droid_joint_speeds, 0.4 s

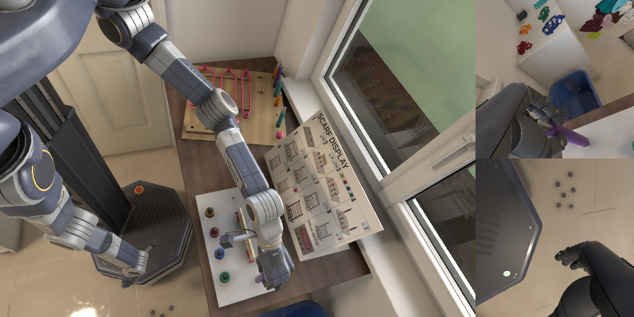R joints 71 1 -69 17 -12 -38 31, 66 -225 464, -81 12 -58, 50 -38 -78, 96, tips 15 -12 123, 21 106 124, 4 106 125, -13 107 122, -28 104 102. L joints -17 59 -54 45 44 -51 0, 560 -195 894, 1 -1 -100, -62 79 -2, 12, tips 15 -33 124, 21 -60 125, 4 -60 125, -12 -54 121, -28 -56 109. Torso joints 636. Base. Camera 425 -333 1656, -1 53 -85, 97 22 12

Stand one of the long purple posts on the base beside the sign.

[0.00, 0.00, 0.00, 0.00, 0.00, 0.00, 0.00, 0.00, 0.000, 0.000, 0.000, 0.000, 0.000, 0.000, 0.000, 0.000, 0.000, 0.000, 0.000, 0.000, 0.000, 0.000, 0.000, 0.02, -0.01, 0.00, 0.02, 0.00, -0.01, -0.01, 1.00, 0.000, 0.000, 0.000, 0.000, 0.000, 0.000, 0.000, 0.000, 0.000, 0.000, 0.000, 0.000, 0.000, 0.000, 0.000, 0.000, 0.000, 0.000, 0.000]
